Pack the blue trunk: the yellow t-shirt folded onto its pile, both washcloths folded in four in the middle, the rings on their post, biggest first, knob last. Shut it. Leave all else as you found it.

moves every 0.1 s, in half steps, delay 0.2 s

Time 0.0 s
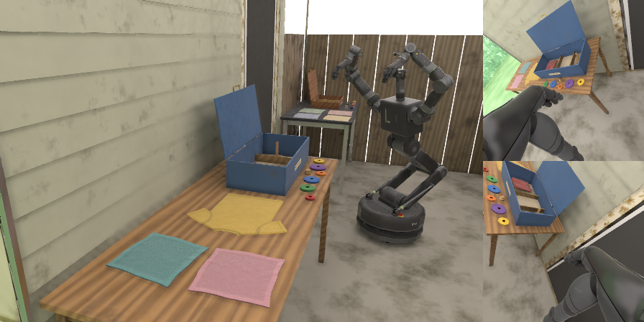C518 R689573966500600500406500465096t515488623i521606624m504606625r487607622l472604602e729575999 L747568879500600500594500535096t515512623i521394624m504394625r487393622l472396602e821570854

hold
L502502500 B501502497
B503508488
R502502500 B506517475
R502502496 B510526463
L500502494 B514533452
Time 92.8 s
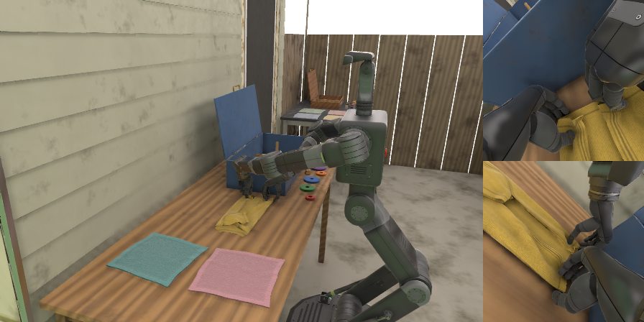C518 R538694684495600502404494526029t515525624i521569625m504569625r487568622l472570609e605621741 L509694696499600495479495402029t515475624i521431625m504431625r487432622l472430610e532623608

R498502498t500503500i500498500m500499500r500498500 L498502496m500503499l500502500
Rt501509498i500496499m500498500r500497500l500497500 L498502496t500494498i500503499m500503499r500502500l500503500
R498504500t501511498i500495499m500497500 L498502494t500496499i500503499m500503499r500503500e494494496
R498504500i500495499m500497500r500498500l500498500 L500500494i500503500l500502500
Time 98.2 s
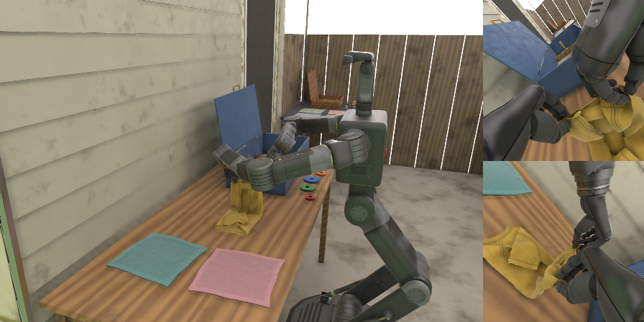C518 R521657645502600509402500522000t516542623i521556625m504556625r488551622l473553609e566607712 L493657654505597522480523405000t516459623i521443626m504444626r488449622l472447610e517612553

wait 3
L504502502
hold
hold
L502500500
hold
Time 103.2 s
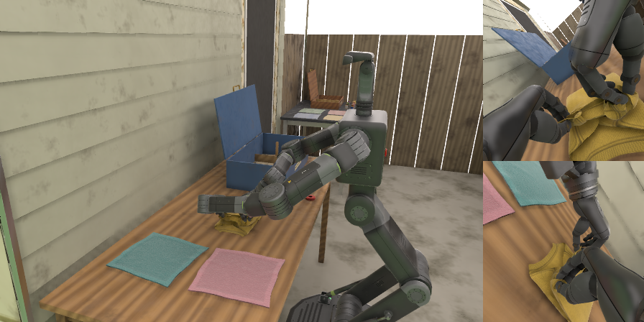C518 R507684611502599516401500515000t516542623i521556625m504556625r488551622l473553609e562628673 L480683621510589544481545413000t516458623i521443626m504444626r488449622l472447610e529631538

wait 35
R500502500 L500502498502500500500
R500504496e504512492 L500504496
R500506492e509518487 L498506494
R501508490e509518485 L498506494502500500500
R499508490502500500500e505510482 L496506492
R497510488 L499510488504500498500
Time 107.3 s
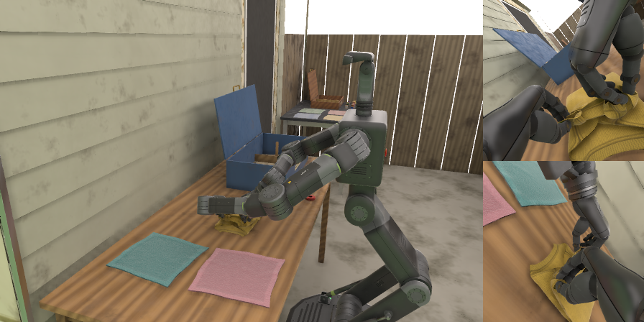C518 R507684610502599516401500515000t516542623i521556625m504556625r488551622l473553609e563630672 L480684620510589545481546413000t516458623i521443626m504444626r488449622l472447610e529632539

R497508486 L497510488
R497510486 L497510488504500498500
R499510486 L497508490
R499508488502500500500 L497508490502500500500
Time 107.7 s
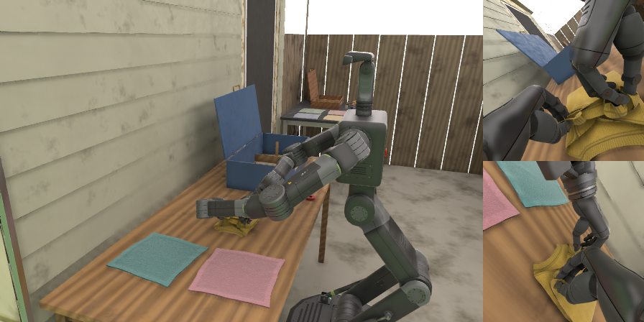C518 R506686608502599517401500515000t516542623i521556625m504556625r488551622l473553609e563632668 L479685617510588547481548414000t516458623i521443626m504444626r488449622l472447610e529633539

R498506492 L498506492
R500504494
Rt500504499i500495499r500502500l500501500 L500500498t500495498i500505498m500503498r500499500l500498500
R502500498498500500500t499497500i500500499m500501500r500506500l500505500 L500498500498500502500t500502500i500501499m500500499r500495500l500495500
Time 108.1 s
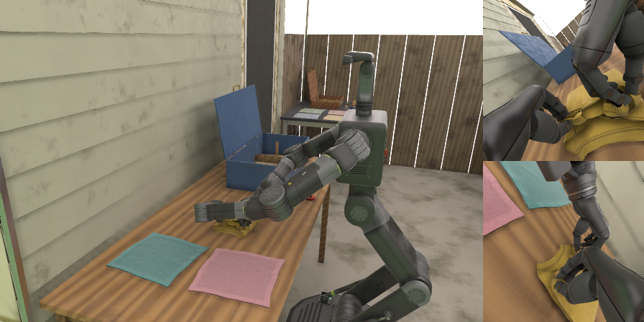C518 R506687605502598518401500515000t516542623i521556625m504556625r488551622l473553609e563632664 L478687615511587549481550415000t516458623i521443626m504444626r488449622l472447610e529634540

R502498500t499493501i500502500m500503501r500508500l500506500 L500496500496500502500t499507501i500497500m500497500r500492500l500494499
R502496498498500500500t499493501l500507500 L502496500m500497500l499493500
R504496498t500492501i500505501m500505501r500506500l500507500 L502496500496500500500t499509501i500494500m500494500r500492500l500494500
R504496498498500502500t500496500i500503500m500503500l500504500 L502498500496500500500t500504501i500498500m500497500r500496500l500495500
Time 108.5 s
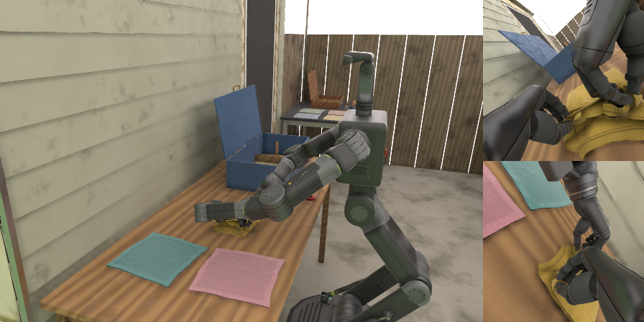C518 R506687604503599517401500515002t515539624i521556625m504557625r488556621l473557609e564632664 L478687615510587548481549415003t516461623i521443625m504443625r488445622l472444609e529633540

Rt500495500i500505500m500505500r500505500l500505500 L502496500494500502500t500506500i500495500m500494500r500494500l501493500
R502498500498500500500t500498500i500502500m500502500r500502500l500502500 Lt500502500i500498500m500498500r500497500l501496500
R502498498498500500500t500495500i500505500m500505500r500505500l500505500 L500496502496500502500t500506500i500494500m500494500r500494500l500493500
R502496498t500498500i500502500m500502500r500502500l500502500 L500498500496500502500t500502500i500498500m500499500r500498500l500498500
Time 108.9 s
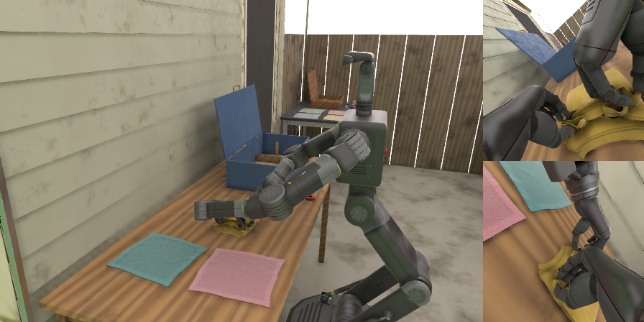C518 R506687604502599516401499515014t515532624i521561625m504561625r488562621l473564609e564632664 L478686615510589545481546413015t515468625i521438625m504438625r488438622l472437609e529632539

R502496498498500500500t500495500i500505500m500505500r500505500l500505500 L500496500496500502500t500506500i500494500m500494500r500494500l500494500
R504496498498500500500 L502496500496500500500
Rr500503500 Li500496500e496488498
R502500502 L502500502498500500500
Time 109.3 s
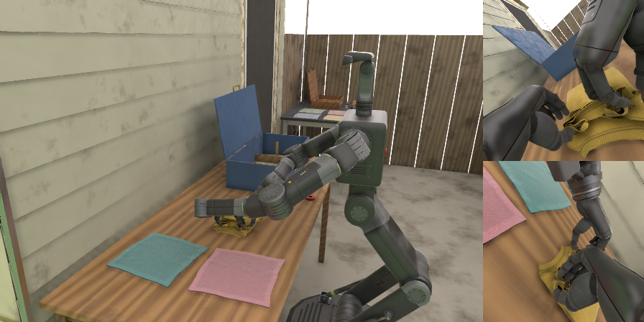C518 R506686603502599515401500515022t515529624i521565625m504565625r488566621l473568609e563632664 L478685614509590543481544412024t515473624i521434625m504434625r487433622l472431609e529631538

Rt500499500
hold
hold
hold
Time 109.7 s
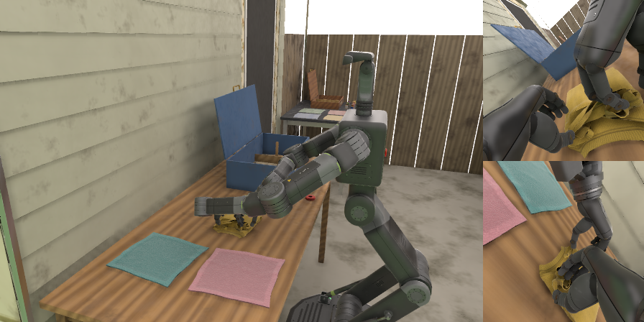C518 R506686603502599514401500515028t515526624i521568625m504568625r487569621l473570609e564632664 L478685614509591541481542412032t515476624i521430625m504430625r487429622l473428609e528630538

hold
L502498502
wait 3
R504488500498500502500i500501500l500501500 L502492500496500502500t500501500i500499500m500499500r500499500l500499500
R506474500496502502500t500499500m500501500r500501500 L504480498490502503500t500503500i500498500m500498500r500498500l500498500
R508456502494504502500 L504468496484502505500
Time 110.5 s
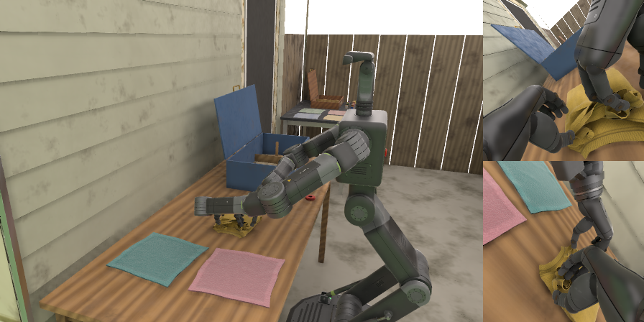C518 R506686603502599514401500515028t515525624i521568625m504568625r487569621l473570609e564632664 L478685614509591541481542412032t515476624i521430625m504430625r487429622l473428609e528630538

R512446505494506500500l500501500 L506466496480502505500i500498500m500498500r500498500l500498500
R519440511494506502500 L508470496482502503500l500498500
R527440520494506502500e488476535 L510480499486504503500t501502500i500498500m500498500r500498500l500497500
R538444534494506502500e485468553 L512486499490504503500l500498500
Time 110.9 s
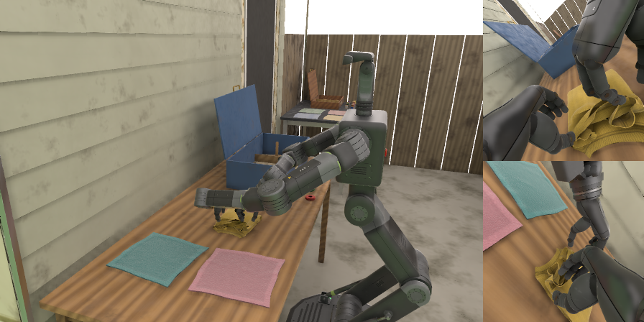C518 R507678603502599511401500517029t515525624i521569625m504569625r487570622l472571609e563630667 L478680613507594533479533408036t514479624i521428625m504428625r487427622l473426609e527625534

R545450549494506500500e486460565 L512488501490504503500t500503500i500498500m500498500r500498500l500498500
R552454561494506500500e489458577 L512490501490504503500t500502500
R558454568494506500500e495452584 L512490501490504503500t500502500i500498500m500498500r500498500l500498500
R560460572494504500500e499448586 L512494501490504501500
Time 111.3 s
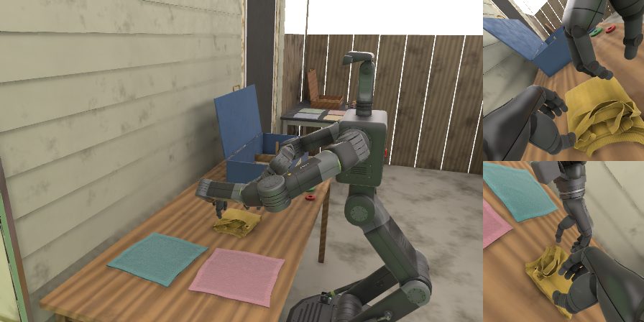C518 R514667608501600507402499521030t515525624i521569625m504569625r487570622l472572609e560625676 L480677612506597524476525406040t515481624i521426625m504426625r487425622l472423609e526621533

R561462576494504500500e509456587 L512494501490502501500t500502500i500498500m500498500r500498500l500498500
R560468574494506500500e515466581 L514498501490502503500r500498500
R558468572496506500500e515456575 L514498501490504503500t500502500i500498500m500498500r500498500l500498500
R554468567498506500500e514438569 L516500499490504503500t500502500
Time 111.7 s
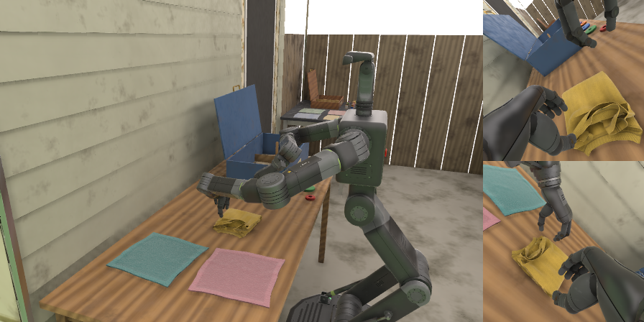C518 R525659622500600502403499524030t515525624i521569625m504569625r487570622l472572609e560616693 L482675612505598517473518405044t515482624i521424625m504424625r487423622l472421609e526619532

R552470565e516436561 L516500499492504502500t500502500i500498500m500498500r500498500l500498500
R552472565500504500500e522436561 L516500497494504502500
R552474565500506498500e526436562 L516502499494504502500t500502500i500498500m500498500r500498500l500498500
R550474567500506498500e532436562 L518502499492504504500
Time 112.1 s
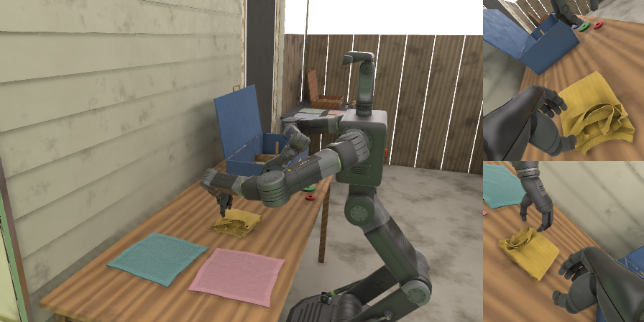C518 R535652635499600500404499528030t515525624i521569625m504569625r487570622l472572609e564606707 L484675612503599511471511405048t515485624i521422625m504422625r487421622l472419609e526617531

R550476567e538436558 L518502499492504504500t500502500i500498500m500498500r500498500l500498500
R552478569500504500500e546450559 L520502497492504502500m500499500
R552480569500506500500e552468561 L520504497494504502500t500502500m500499500
R544484563e553484553 L518504499494504502500i500499500
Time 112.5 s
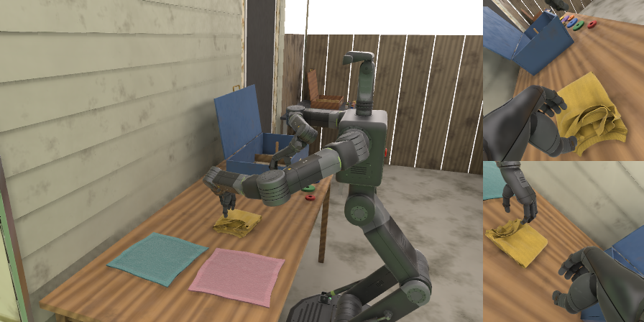C518 R545647648500600500405500531030t515525624i521569625m504569625r487570622l472572609e570594719 L487675611502600506468506405051t515486624i521420625m504420625r487419622l472417609e526616530

R528492540 L514504499494502502500
R511498517 L510502499
R502502502502500498500
hold
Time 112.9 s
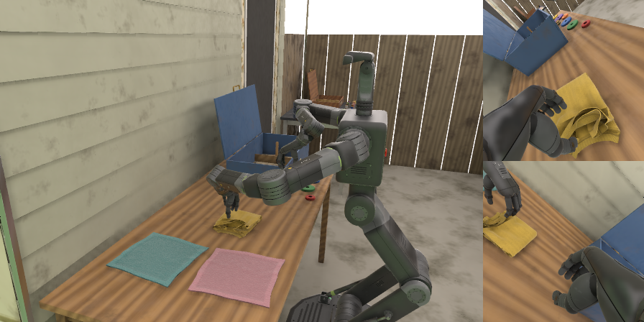C518 R553643659499600500406499534030t515525624i521569625m504569625r487570622l472572609e580589729 L491675611501600502466502406054t515488624i521419625m504419625r487418622l472416609e526615529

hold
hold
hold
hold
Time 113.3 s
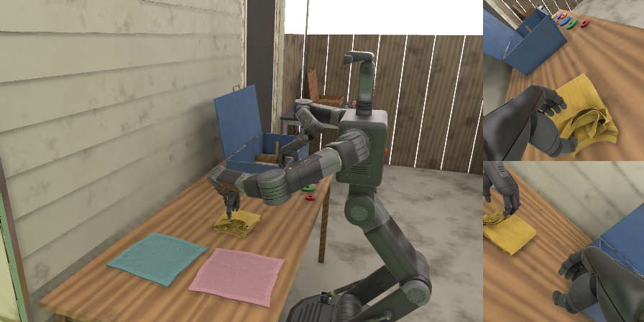C518 R554643659500600501406500534030t515525624i521569625m504569625r487570622l472572609e580589729 L491676610501600501466501406054t515488624i521419625m504419625r487418622l472416609e526614529

R500502500 L500502500
hold
R500502500
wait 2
L504504504498502502500t500499500i500501500m500501500r500501500l500501500
L505506510496502504500t500497500i500503500m500502500r500502500l500502500
L507510518492502505500t501495500i500502500m500501500
L509512523488504505500t500498500i500502500m500502500r500502500
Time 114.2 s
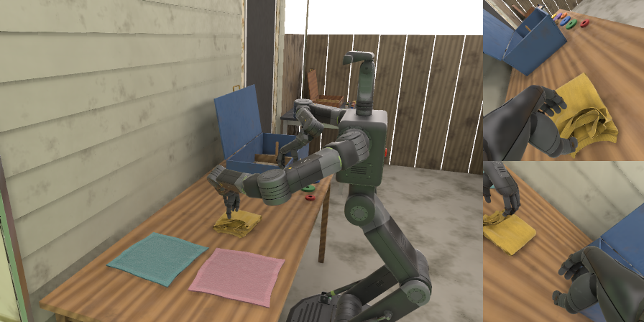C518 R553644659500600501406500534030t515525624i521569625m504569625r487570622l472572609e579589729 L491676610500600501466501406054t515488624i521419625m504419625r487418622l472416609e526615529

L511518523484506505500t500498500r500503500l500503500
L509522521484506507500t500495500i500504500m500503500r500504500l500504500
L505528514486504507500t500497500i500504500m500504500
L504532508488502505500t500496500i500502500m500502500r500504500l500504500
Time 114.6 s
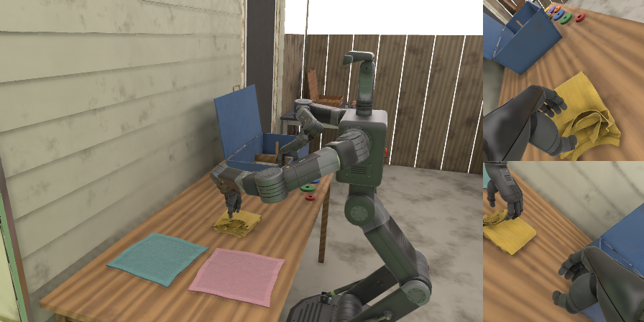C518 R553644659500600501406500534030t515525624i521569625m504569625r487570622l472572609e579589729 L492678614497600493463492407049t515485624i521421625m504421625r487421622l472419609e524614534

L504534504490500505500t500499500i500502500m500502500r500502500l500501500
L504534502492500504500t500499500r500503500l500503500
L500526498t500495499i500504499m500502499e498502508
L497518490t500499500i500501500m500501500r500502500l500503500
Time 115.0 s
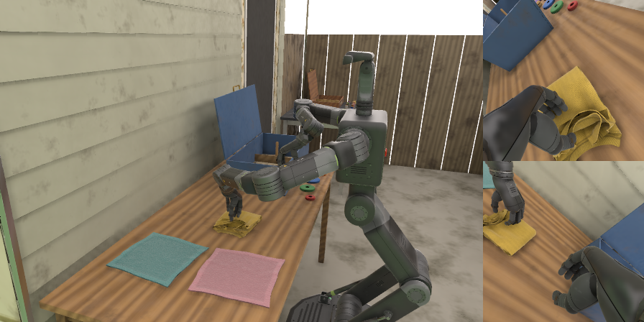C518 R553644659500600501406500534030t515525624i521569625m504569625r487570622l472572609e579589729 L493684616493598484462483409041t515481624i521424625m504424625r487425622l472423609e522616538

L491510479502500500500t500496500i500502500m500502500r500504500l500504500
L488508469504500498500t500501500r501500500l501500500
L486506465506500498500t500498500m500501500r500503500l501503500
L488506467508500496500t500501500m500501500r500498500l500498500
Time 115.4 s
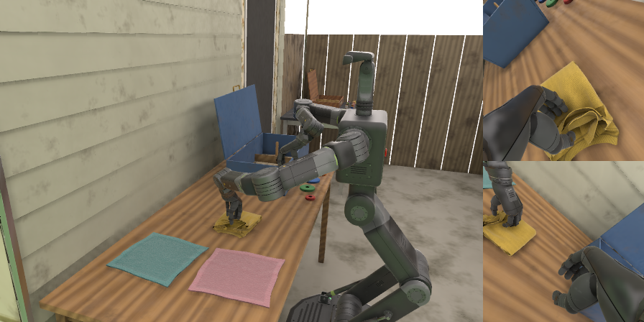C518 R553644659500600501406500534030t515525624i521569625m504569625r487570622l472572609e579589729 L492688614492598482462481409037t515478624i521427625m504426625r487428622l472426609e522616538

L490506469508500496500
L491506475508500496500
L495506482
L497504486504500498500
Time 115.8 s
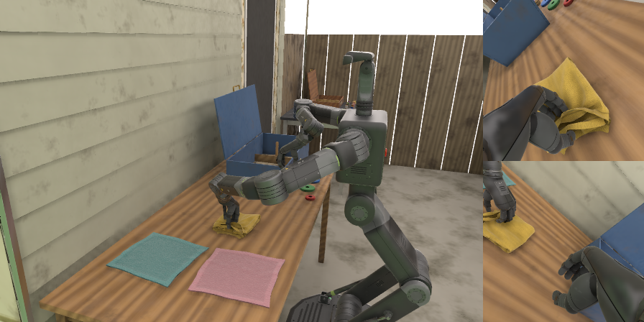C518 R553644659500600501406500534030t515525624i521569625m504569625r487570622l472572609e579589729 L490689608494599487462486409036t515478624i521428625m504427625r488428622l472426609e524617534

hold
hold
hold
hold
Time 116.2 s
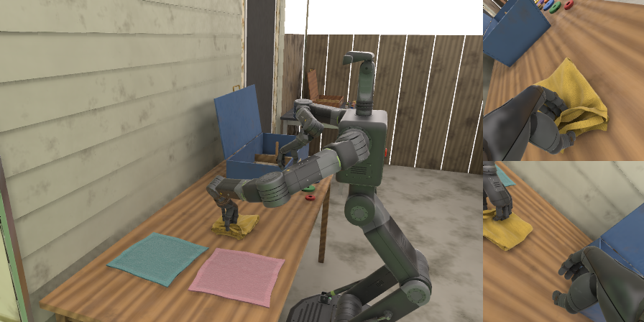C518 R553644659500600501406500534030t515525624i521569625m504569625r487570622l472572609e579589729 L489689605496599491462490408036t515478624i521428625m504427625r488427622l472426609e526618532

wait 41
L500502498t500501500i500499500r500499500l500499500
L498502496504500498500t500503500i500497500m500498500r500497500l500497500
L498502494506498496500
L498504492510498497500t500503500m500497500l500497500
L498506492512500497500t500504500i500497500m500497500r500497500l500497500
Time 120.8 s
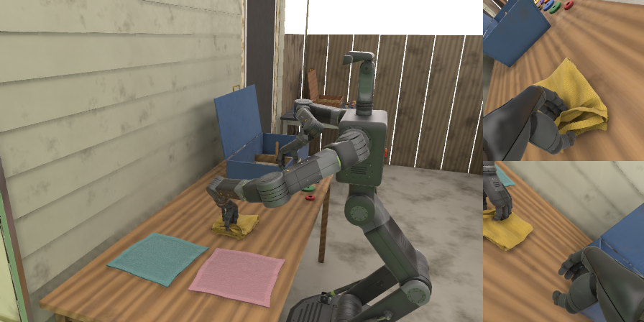C518 R553644659500600501406500534030t515525624i521569625m504569625r487570622l472572609e579589729 L488690605496600491461491408037t515479624i521427625m504427625r487426622l472425609e526618532

L498508494514500495500t500503500
L498508496514500493500
L500510496516500493500
L500512498514500495500
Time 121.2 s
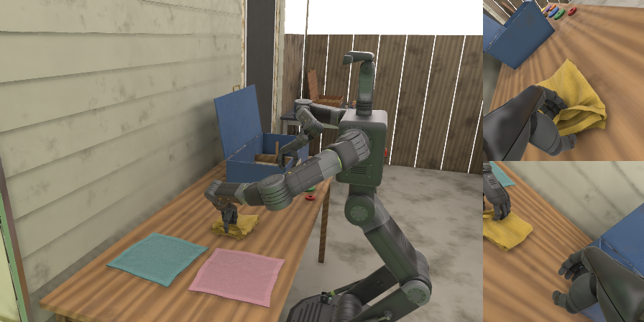C518 R553644659500600501406500534030t515525624i521569625m504569625r487570622l472572609e579589729 L488690604499600499462499408045t515483624i521423625m504423625r487423622l472421610e527620530

L500512496514500495500
L500510498510500497500
L500508500508500496500
hold
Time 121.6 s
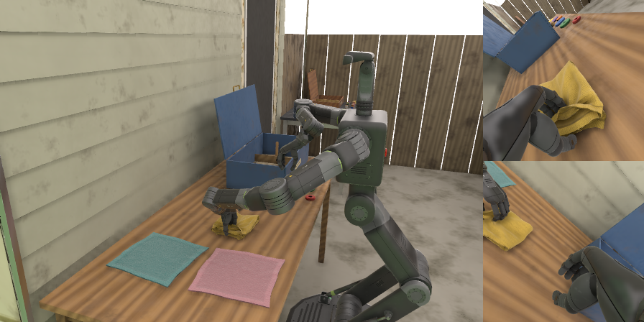C518 R553644659500600501406500534030t515525624i521569625m504569625r487570622l472572609e579589729 L488692603503600509462510408046t515484624i521423625m504422625r487422622l472420610e529623530

L502504500
hold
hold
hold
hold
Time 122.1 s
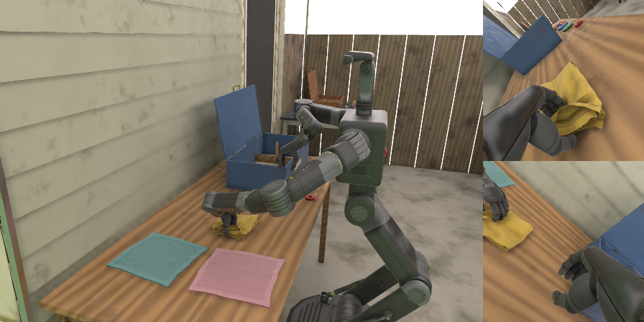C518 R553644659500600501406500534030t515525624i521569625m504569625r487570622l472572609e579589729 L488693603505599513462514408046t515484624i521423625m504423625r487422622l472420609e529625530

hold
L500504500
hold
hold
L502504500
hold
hold
hold
Li499501500
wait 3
L502504502t500499500i500501500m500501500r500501500
L502504504502500498500t500497500i501501500r500506500l501506500
Lt501492500i501504500m500502500
L502506504504500498500t501487498i500506499m500503499
Lt501485498i500508499m500504499r500503500l500502500
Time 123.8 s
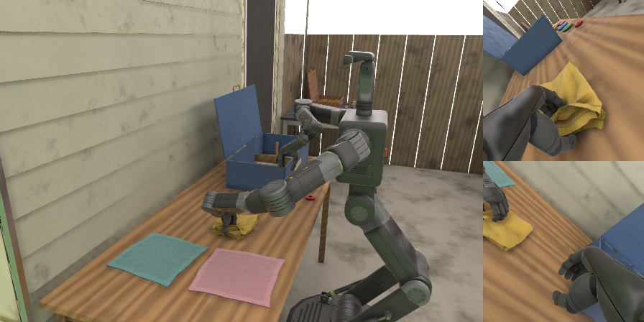C518 R553643659500600501406500534030t515525624i521569625m504569625r487570622l472572609e579589729 L488693604505599514462515409045t515483624i521424625m504423625r487425622l472423610e529625531

L504504504504500498500t501488498i500507499m500505500r500504500l500503500
Li500506499m500504500r500504500l500504500
L502502504504500498500t500495499i500505499m500505500r500505500l500505500
L502502504504500498500t500495499i500505500m500504500r500504500l500505500
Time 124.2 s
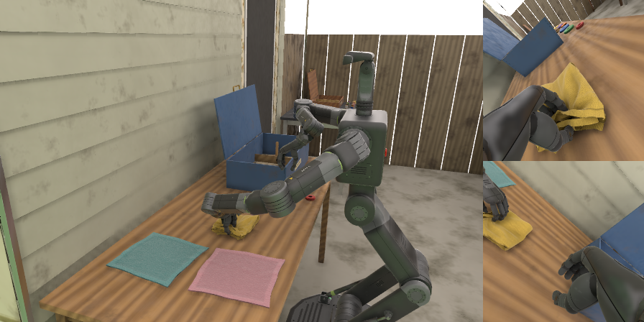C518 R553644659500600501406500534030t515525624i521569625m504569625r487570622l472572609e579589729 L488694604506598516462517409023t516468622i521432624m504428624r487430622l473428610e529626531

L502502504504500498500i500504500m500504500r500504500e498498502
L502502502504500498500t500496499i500504500m500503500r500503500l500503500
L502502502504500498500t500496499i500504499m500504499r500504500l500503500
L502502502504500498500l500503500
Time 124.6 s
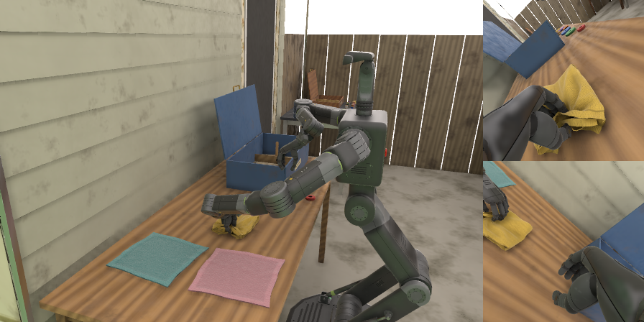C518 R553644659500600501406500534030t515525624i521569625m504569625r487570622l472572609e579589729 L489694605507598519462520410013t516463621i521437624m504433624r488435622l473433610e529626531

L502502502504500498500i500503500m500503500r500503500
L502504502504500498500t500498500m500502500r500502500l500502500
L504504504504500498500t500498500i500502500m500502500r500502500
L502504504504500498500t500497500i500503500m500503500r500503500l500502500
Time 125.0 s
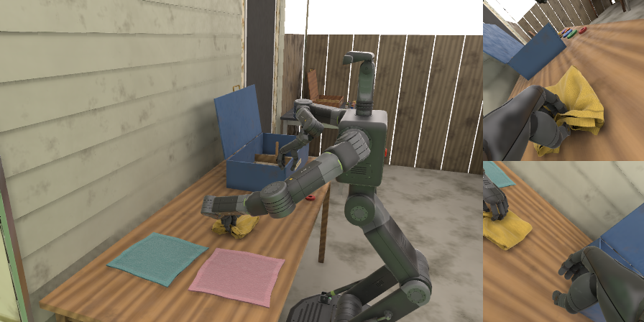C518 R553643659500600501406500534030t515525624i521569625m504569625r487570622l472572609e579589729 L489694606509597522463523410007t516460621i521440624m504436624r487438622l473436610e529627532

L502502502504500498500l500502500
L502502502504500498500t500497499i500503499m500503500r500502500l500502500
Lt500497499i500503499m500503500r500503500l500503500
Lt500496499
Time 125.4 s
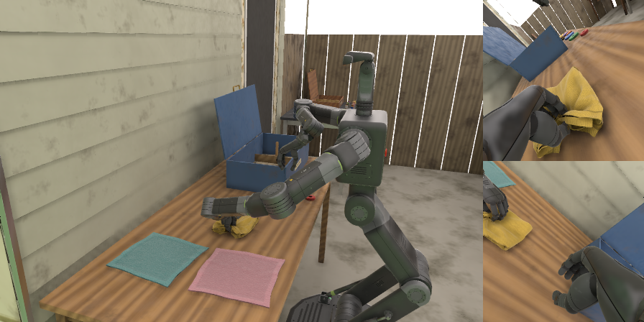C518 R553643659500600501406500534030t515525624i521569625m504569625r487570622l472572609e579589729 L489694606510596525463527411003t516458621i521442624m504438624r487440622l472439610e530628532

hold
Li500503499
Lt500496499i500504499m500502499r500502499l500501500
hold
Lm500503499
hold
Ll500501500
Li499504499
Lr500501500
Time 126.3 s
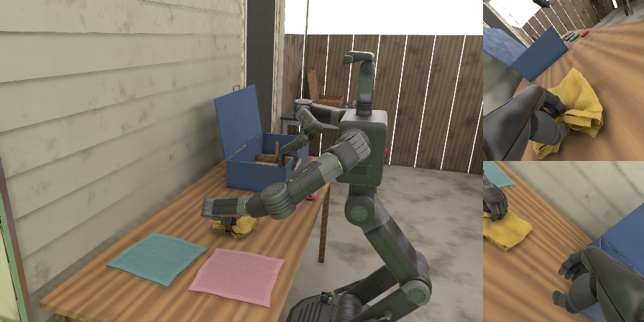C518 R553644659500600501406500534030t515525624i521569625m504569625r487570622l472572609e579589729 L489694606510596525463527411000t516457621i521443624m504441624r487443621l472443610e530628532

Lt500495499
Li500505499
Lm500502500r500502500
Lt500495498m500503500l500501500
Lt500494498i500506498r500502500
L502500500r500502500l500502500
L502496502t500493498m500503499
L502490504
L504482506498500502500i499506498r500501500
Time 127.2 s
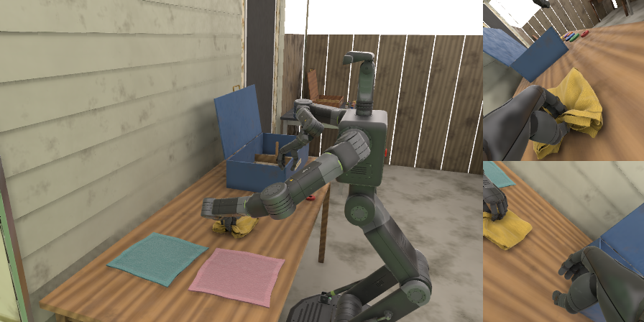C518 R553644659500600501406500534030t515525624i521569625m504569625r487570622l472572609e579589729 L489693606510596525463527411000t516457622i521443625m504442625r487445622l472444610e530628532

L504476508i499507498m500503499r500501500
L505470510498500502500t500493497r500501500l500501500
L505470510498500500500
L505470512496500500500r500501500
